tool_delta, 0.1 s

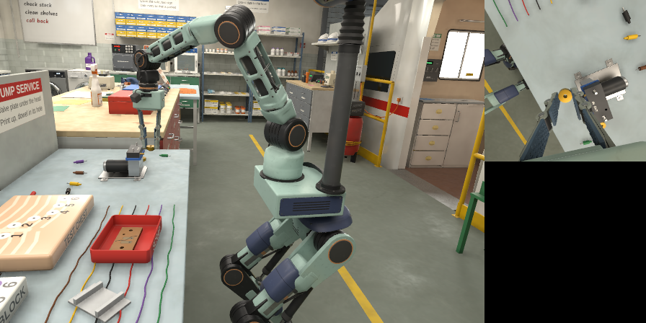R -311 312 1152, 0 100 1, -100 0 1, 28. Base. Camera 455, 1 31 95, 100 -5 0

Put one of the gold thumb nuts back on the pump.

R480541482500500469495 B500500500
